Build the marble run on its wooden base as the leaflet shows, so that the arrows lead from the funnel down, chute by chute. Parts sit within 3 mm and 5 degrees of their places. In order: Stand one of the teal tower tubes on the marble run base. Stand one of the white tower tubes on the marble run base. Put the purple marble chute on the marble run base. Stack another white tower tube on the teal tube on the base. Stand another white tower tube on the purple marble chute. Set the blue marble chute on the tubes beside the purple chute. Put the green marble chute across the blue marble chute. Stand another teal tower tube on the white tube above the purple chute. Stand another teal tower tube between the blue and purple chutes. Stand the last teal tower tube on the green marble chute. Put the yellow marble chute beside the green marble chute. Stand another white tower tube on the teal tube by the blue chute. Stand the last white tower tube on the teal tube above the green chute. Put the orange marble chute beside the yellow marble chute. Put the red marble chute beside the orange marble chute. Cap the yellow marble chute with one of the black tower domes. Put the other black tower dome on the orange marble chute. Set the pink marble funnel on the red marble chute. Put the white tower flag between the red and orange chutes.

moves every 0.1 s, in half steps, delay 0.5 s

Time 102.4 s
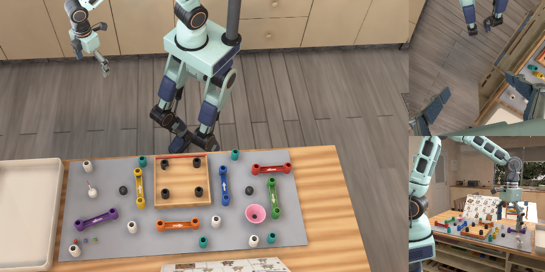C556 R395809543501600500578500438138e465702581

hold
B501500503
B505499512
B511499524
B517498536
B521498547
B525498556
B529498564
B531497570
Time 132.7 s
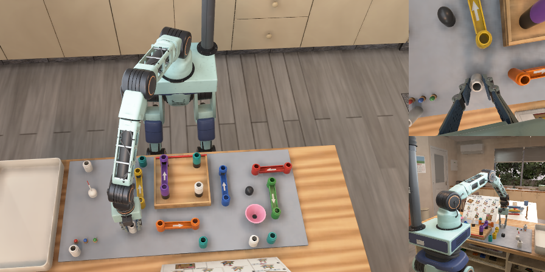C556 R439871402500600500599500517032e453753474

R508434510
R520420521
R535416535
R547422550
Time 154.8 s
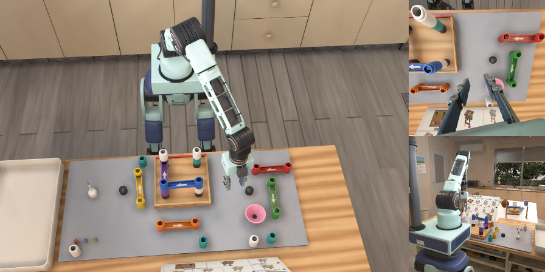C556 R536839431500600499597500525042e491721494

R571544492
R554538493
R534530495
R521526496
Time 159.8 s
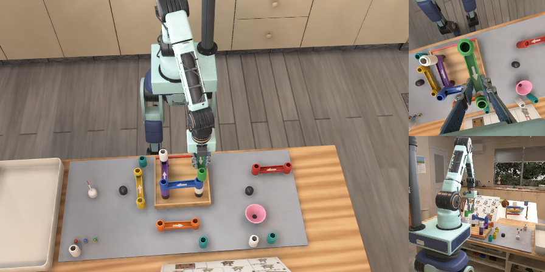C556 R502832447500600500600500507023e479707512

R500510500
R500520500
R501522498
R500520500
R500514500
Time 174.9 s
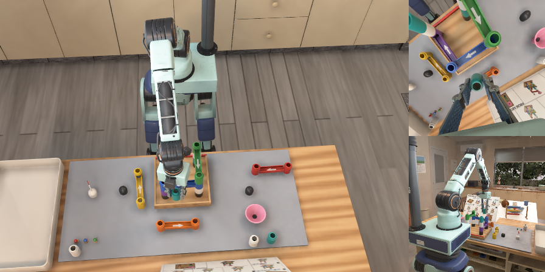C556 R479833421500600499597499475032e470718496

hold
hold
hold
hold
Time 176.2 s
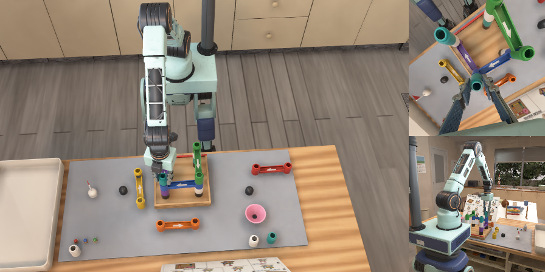C556 R469836434499600501597501475032e467712504

R500504500500500500512
hold
hold
hold
hold
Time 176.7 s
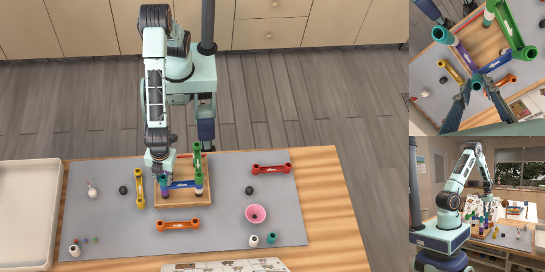C556 R469837434499600500597501475032e467713503

hold
hold
hold
R500470500
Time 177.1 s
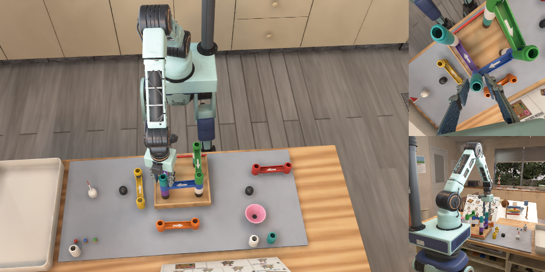C556 R469838434499600500597501475044e467713502

R500438500500500500509
R508414498498500499500
R522410490497500501500
R554426477494500501500
R583454464493500503500
R599482458493500503500
R602504457492500502500
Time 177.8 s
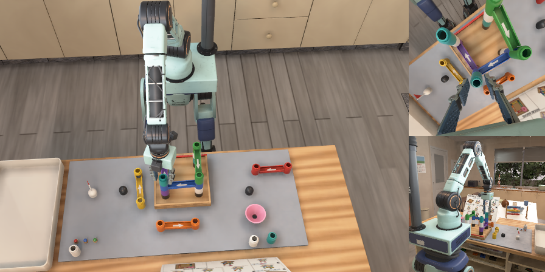C556 R468831434499600500597501475046e467711506

R601520459490500501500
R601526459490500501500
R599532458490498501500
R598536459490500501500
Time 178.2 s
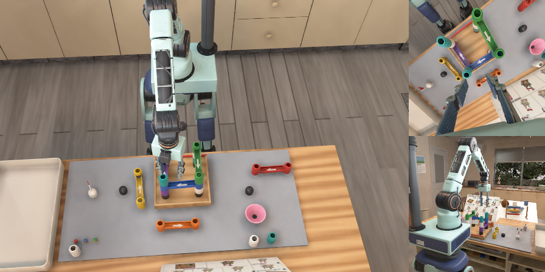C556 R479816430498600496597501475053e472707511

R598540459489500503500
R595542460489500503500e549540462
R592546461488500500500
R592548461488500500500
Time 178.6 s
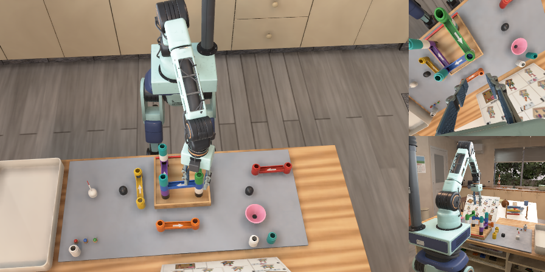C556 R501819421496599490597501475053e481712504

R592550461489500503500
R591552462489498503500
R589554463490498501500
R586556464490500501500
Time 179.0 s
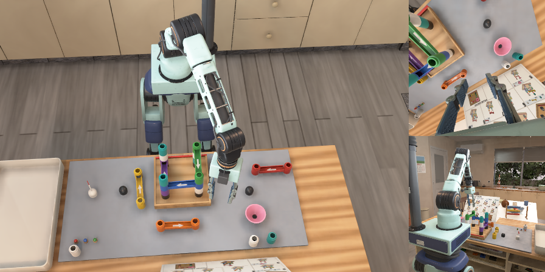C556 R523827412494598483597502475053e492720495

R581558463490500501500
R575558466490500501500
R562550472492500502500
R546542479493498500500
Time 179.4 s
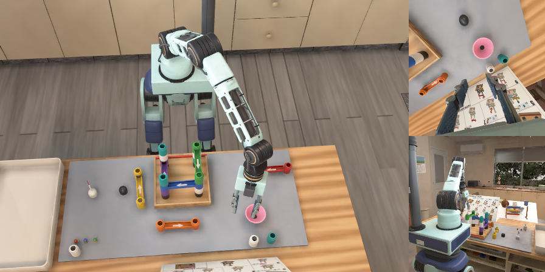C556 R543838404493597476597501475053e506733488

R528536485
R515528491
R508516495498500499500
hold
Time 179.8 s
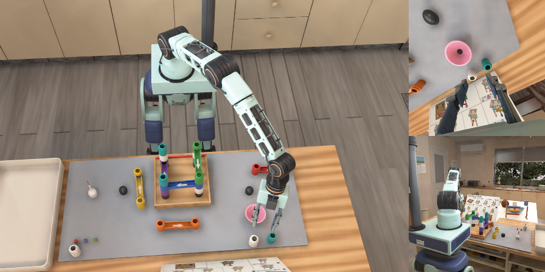C556 R561850396491595470597501475053e519751483

hold
hold
hold
R500526500
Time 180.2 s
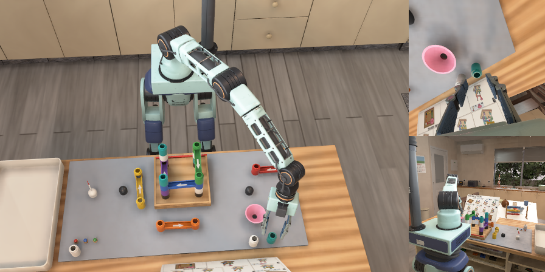C556 R568858393491594468597501475053e525763482

R498550499
R500556500
R500542500
R500524500
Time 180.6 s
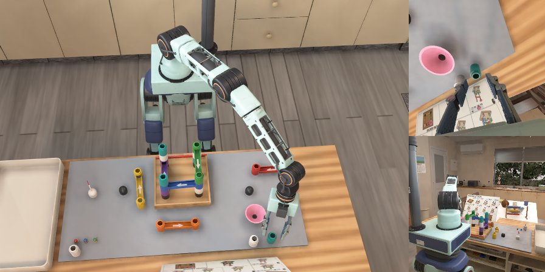C556 R569859393491594467597500475053e525763482

R500508500
hold
hold
hold
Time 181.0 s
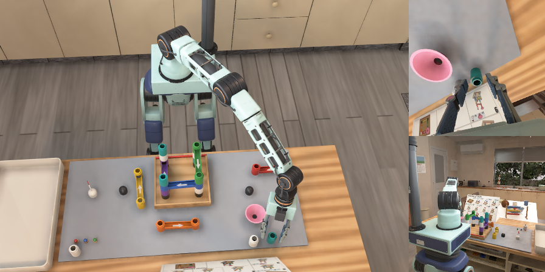C556 R569867393491594467597501475053e526768481

R500500500500500500460
R500500500500500500460
R500500500500500500460
R500500500500500500460
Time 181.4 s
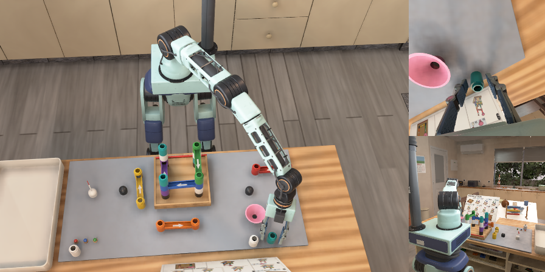C556 R569870393491594467597500475053e526770481

hold
hold
R500496500
R501472503
